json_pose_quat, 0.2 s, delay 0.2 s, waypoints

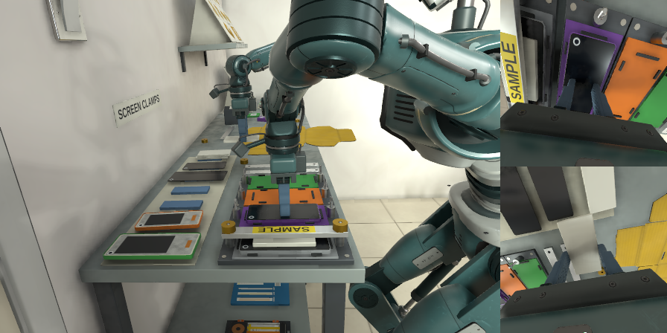R 539 -187 90, 0 -1 -100, 17 -98 1, 53. L 363 161 31, 0 -1 -100, 17 -99 1, 32. Base. Camera 264 775 343, 25 -91 -34, -97 -24 -7
{"right": {"position": [0.539, -0.187, 0.090], "rotation": [0.004, 0.996, 0.087, -0.001], "gripper": 0.053}, "left": {"position": [0.363, 0.161, 0.031], "rotation": [0.003, 0.996, 0.084, -0.003], "gripper": 0.032}, "base": [0.000, 0.000, 0.000]}

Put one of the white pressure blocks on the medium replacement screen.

{"right": {"position": [0.481, -0.102, 0.089], "rotation": [0.001, 0.996, 0.089, -0.003], "gripper": 0.047}, "left": {"position": [0.353, 0.168, 0.030], "rotation": [0.002, 0.997, 0.080, 0.002], "gripper": 0.031}, "base": [0.000, 0.000, 0.001]}
